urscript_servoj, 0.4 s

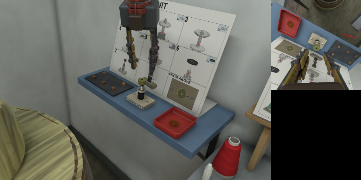R joints 1 -4 38 111 0 22 163, 511 -7 140, 22 -1 -98, -28 96 -7, 44. Torso joints 260. Base. Camera -24 -294 409, 74 43 -51, 52 -85 5
servoj([0.0135, -0.0722, 0.6674, 1.9298, -0.0085, 0.3922, 2.8467])
rq_move(170)
set_torso([0.260])
set_base([0.000, 0.000, 0.0000])

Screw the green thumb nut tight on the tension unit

servoj([0.0126, -0.3361, 0.6741, 2.1325, -0.0304, 0.1960, 2.7802])
